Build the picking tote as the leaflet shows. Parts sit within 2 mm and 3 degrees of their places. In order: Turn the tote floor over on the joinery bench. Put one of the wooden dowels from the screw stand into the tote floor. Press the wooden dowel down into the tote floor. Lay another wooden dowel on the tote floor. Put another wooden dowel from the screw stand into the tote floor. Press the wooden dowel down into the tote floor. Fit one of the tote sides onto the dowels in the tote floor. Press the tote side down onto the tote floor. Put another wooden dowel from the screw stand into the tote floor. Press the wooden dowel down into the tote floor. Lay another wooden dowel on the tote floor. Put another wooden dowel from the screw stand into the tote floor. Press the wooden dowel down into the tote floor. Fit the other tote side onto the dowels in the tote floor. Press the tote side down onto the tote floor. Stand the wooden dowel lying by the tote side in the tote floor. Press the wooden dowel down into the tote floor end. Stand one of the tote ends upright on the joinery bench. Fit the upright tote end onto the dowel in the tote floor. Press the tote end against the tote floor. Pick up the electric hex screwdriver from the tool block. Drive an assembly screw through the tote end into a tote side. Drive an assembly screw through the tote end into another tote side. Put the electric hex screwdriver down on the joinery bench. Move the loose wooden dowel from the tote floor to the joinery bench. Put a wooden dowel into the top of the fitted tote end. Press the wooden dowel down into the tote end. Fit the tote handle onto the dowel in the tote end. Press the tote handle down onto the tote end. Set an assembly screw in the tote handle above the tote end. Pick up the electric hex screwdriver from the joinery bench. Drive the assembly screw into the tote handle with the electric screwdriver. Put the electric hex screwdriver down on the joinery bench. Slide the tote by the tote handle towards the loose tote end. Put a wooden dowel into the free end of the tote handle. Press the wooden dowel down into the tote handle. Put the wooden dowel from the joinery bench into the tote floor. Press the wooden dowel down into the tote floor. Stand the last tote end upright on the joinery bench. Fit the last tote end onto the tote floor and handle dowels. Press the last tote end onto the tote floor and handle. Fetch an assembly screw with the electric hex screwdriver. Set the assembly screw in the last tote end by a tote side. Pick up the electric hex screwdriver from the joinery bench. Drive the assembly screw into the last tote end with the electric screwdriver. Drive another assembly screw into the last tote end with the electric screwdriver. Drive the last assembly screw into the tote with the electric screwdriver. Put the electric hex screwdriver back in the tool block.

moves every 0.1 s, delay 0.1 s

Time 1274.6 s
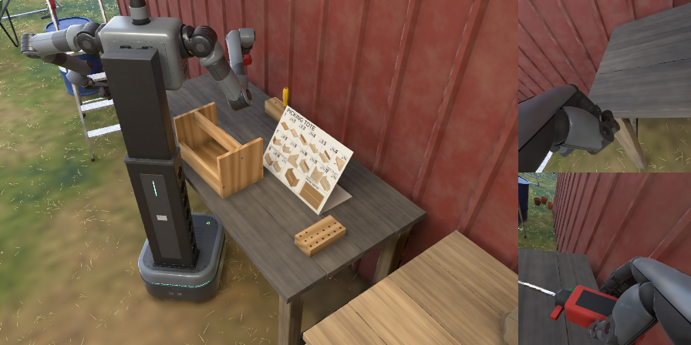C541 R473745749482598508509493599035t517521623i526572625m506572625r485573621e477735638 L294795736521597490457500410000t537437603i525457564m506459565r487462559e265683661

R516502498492508486500r498493498
R516501498492508486500r498493498
R517502497491508486500r498493498
R516502498491507486500r498494499
R516502498492507486500r498494499
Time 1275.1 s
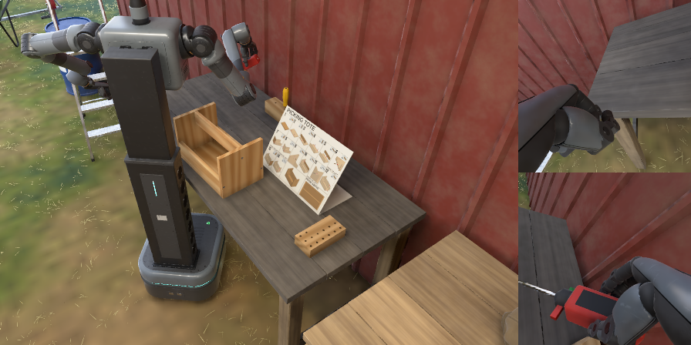C541 R483747747509599493524504597035t517521623i526572625m506572625r485573621e482732644 L294795736521597490457500410000t537437603i525457564m506459565r487462559e265683661

R516503498492508486500r498494499
R517503498492508486500r498493498
R517503498492508486500r498493498
R516503498492508487500r498493499
R517503498491508487500r498494499
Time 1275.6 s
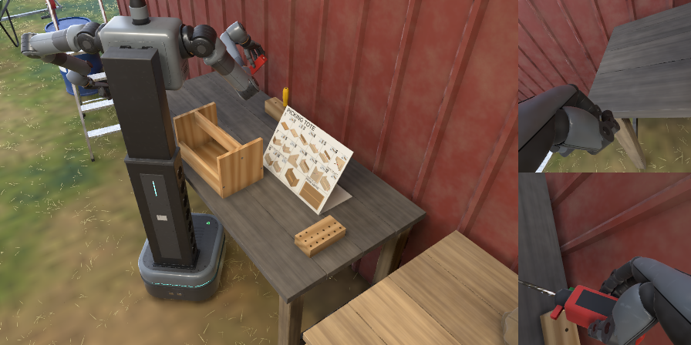C541 R494748746532591475541510591035t517521623i526572625m506572625r485573620e485728651 L294795736521597490457500410000t537437603i525457564m506459565r487462559e265683661

R517504498491508486500r498494499
R517504498492508486500r498493498
R517504498492507486500r498493498
R517504498491507486500r498493498
R517504498491508486500r498494499
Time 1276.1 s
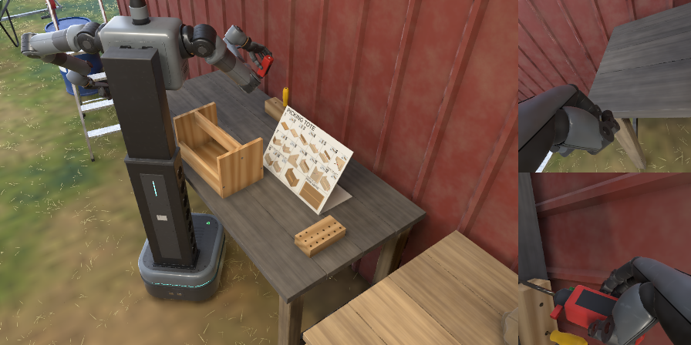C541 R504751744550574456556511582035t518521623i526572625m506572625r485573621e486725659 L294795736521597490457500410000t537437603i525457564m506459565r487462559e265683661

R517504498492508486500r498494499
R517504498492508487500r498494499
R517505498492508487500r498493498
R517504498492507487500t507551475r498493498
R511502499495504491500r498493498
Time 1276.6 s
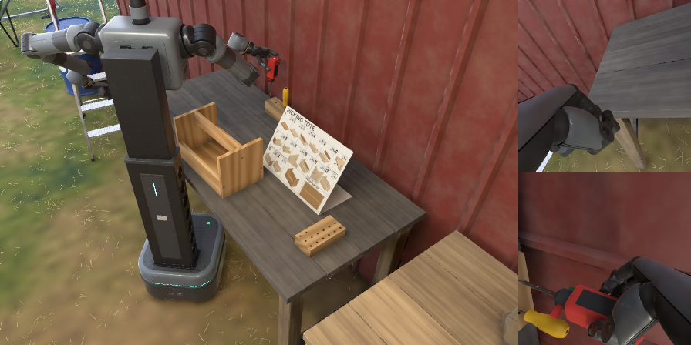C541 R514753743558551437571507570035t518521623i526572625m506572625r485573621e485722667 L294795736521597490457500410000t537437603i525457564m506459565r487462559e265683661

Rr498494499
Rr498494499
Rr498494499
Rt506551475r498494499
Rr498494499
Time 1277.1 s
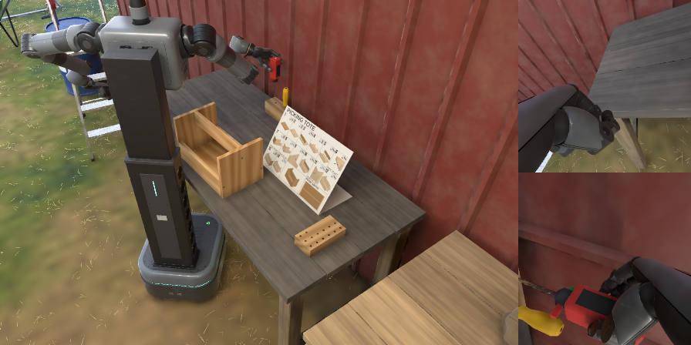C541 R516753742559547434573505569035t518521623i526572625m506572625r485572621e484721670 L294795736521597490457500410000t537437603i525457564m506459565r487462559e265683661

R500501499r498494498
R500505497500501499500r498493498
R500508495499501499500r498494498
R500509494499501499500r498494499
R500508495r498494499
R500507498500500499500t505551475r498494499
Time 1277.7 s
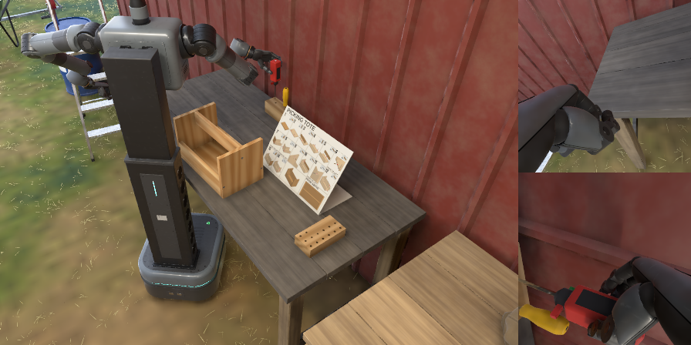C541 R516756741559545433574504568035t518520623i526572625m506572625r485572620e484722669 L294795736521597490457500410000t537437603i525457564m506459565r487462559e265683661

R499505500r498494499
R499504500r498494498
R499503500r498493498
R500501499r498493498
Rr498494499
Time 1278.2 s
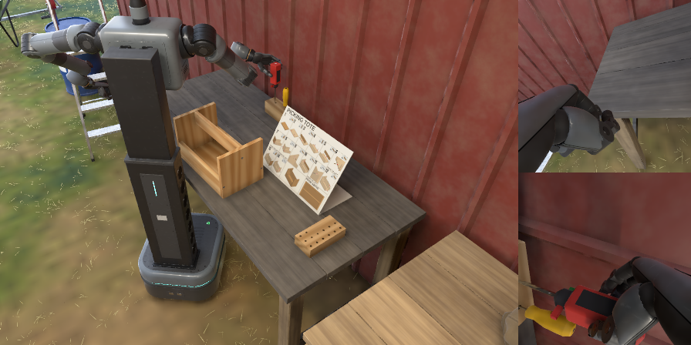C541 R516760740559545433574504568035t517520623i526572625m506572625r485573621e483723669 L294795736521597490457500410000t537437603i525457564m506459565r487462559e265683661

Rr498494499
Rr498494499
Rm500482493r498493498
R500500499502502499500r498493498
Rr498493498
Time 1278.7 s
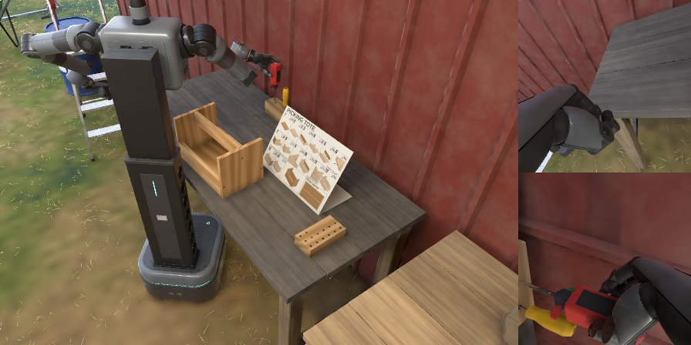C541 R516760740559545433574504568035t517521623i526572625m506572625r485573621e483723668 L294795736521597490457500410000t537437603i525457564m506459565r487462559e265683661

R500499499501501500500r498494499
R500500500r498494499
R500504500r498494499
R499506500r498493498
R499507500r498493498
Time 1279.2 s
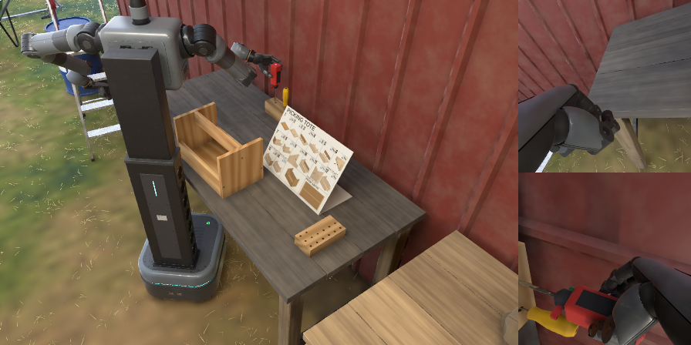C541 R517761740558546433575502566035t517521623i526572625m506572625r485573621e482723669 L294795736521597490457500410000t537437603i525457564m506459565r487462559e265683661

R500506500r498493498
Rr498494499
Rr498494499
Rt508551475r498494499
Rr498493499
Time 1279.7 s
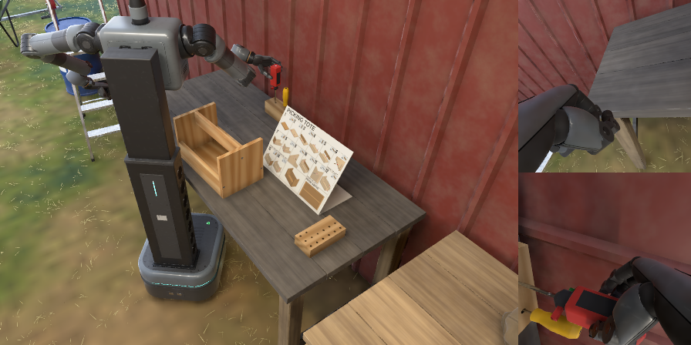C541 R517762740558546433575501566035t516520623i526571625m506572625r485573621e481723669 L294795736522597490457500410000t537437603i525457564m506459565r487462559e265683661

Rr498493499
R499503499r498493499
Rr498493498
Rr498493498
Rr498493499
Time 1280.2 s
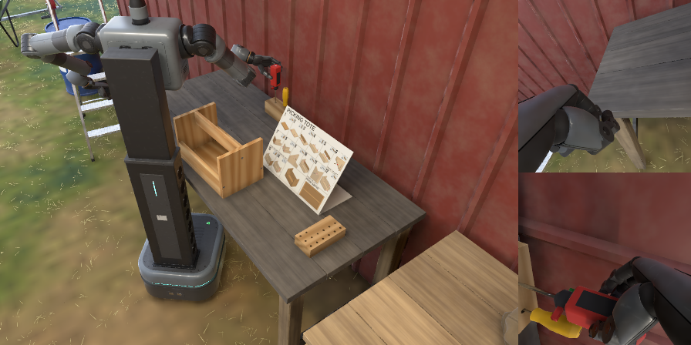C541 R516762740558546433575501566035t516520623i526571625m506572625r485573621e481723669 L294795736522597490457500410000t537437603i525457564m506459565r487462559e265684661

Rr498494499
Rr498494499
Rr498493499
Rr498493499
Rr498493499
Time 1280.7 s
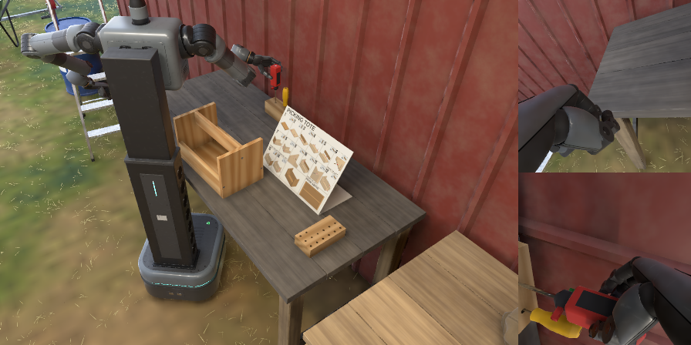C541 R516762740558546433575501566035t516520623i526571625m506572625r485573621e481723669 L294795736522597490457500410000t537437603i525457564m506459565r487462559e265683661

Rt509551475r498493499
Rr498493499
Rr498493499
Rr498493499
Rr498493498
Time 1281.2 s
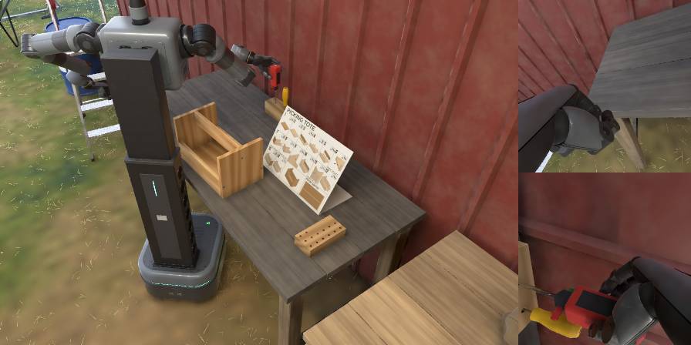C541 R516762740558545433575501566035t517520623i526571625m506572625r485573621e481723669 L294795736522597490457500410000t537437603i525457564m506459565r487462559e265683661

Rr498493498
Rr498493499
Rr498494499
Rr498494499
R500502500r498493499
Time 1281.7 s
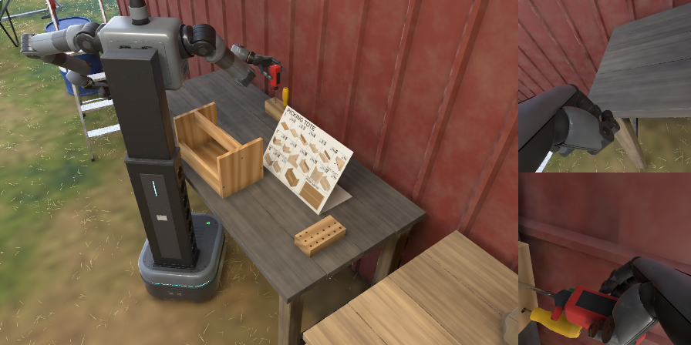C541 R516762740558545433575502566035t517520623i526571625m506572625r485573621e481723669 L294795736522597490457500410000t537437603i525457564m506459565r487462559e265683661

R500499500r498493499
R501497500r498493499
R501495500r498494499
R500493500m500482493r498494498
R500495501r498494498
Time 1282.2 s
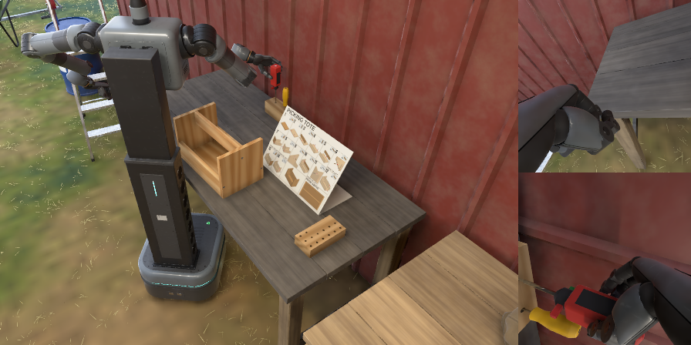C541 R517761740558546433575502566035t518520623i526572625m506572625r485572621e482723669 L294795736521597490457500410000t537437603i525457564m506459565r487462559e265683661

R500497501r498494499
R500499501t506552475r498494499
R500499501r498494499
Rr498494499
Rr498494499
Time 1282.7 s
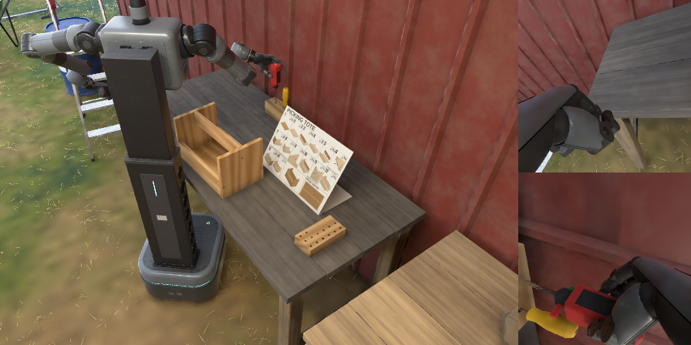C541 R517761740558546433575502566035t518520623i526572625m506572624r485572621e482723669 L294795736521597490457500410000t537437603i525457564m506459565r487462559e265683661

R499499499r498494499
R499499498r498494498
R499499498t505552475r498494498
R499499498r498494498
R499499498r498494499
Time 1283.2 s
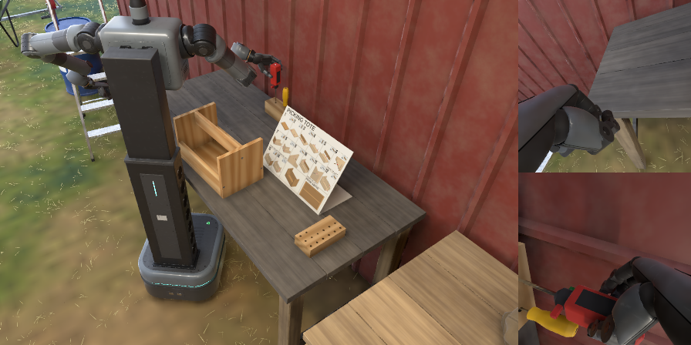C541 R517760740558546433575502566035t518520623i526572625m506572624r485572620e482723669 L294795736521597490457500410000t537437603i525457564m506459565r487462559e265683661

Rr498494499
R500500499r498494499
R500502500r498494499
R500503500r498494499
R499503500r498493498
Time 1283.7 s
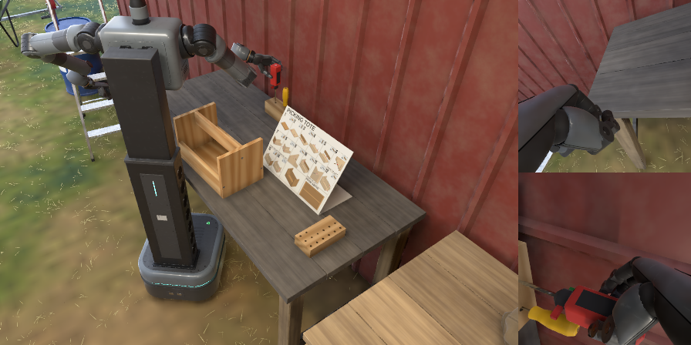C541 R517761740558546433575502566035t517520623i526571625m506572624r485573621e482723668 L294795736521597490457500410000t537437603i525457564m506459565r487462559e265683661

R499502500r498493498
Rr498493498
Rr498494499
Rr498494499
Rr498494499
R500500500r498494499
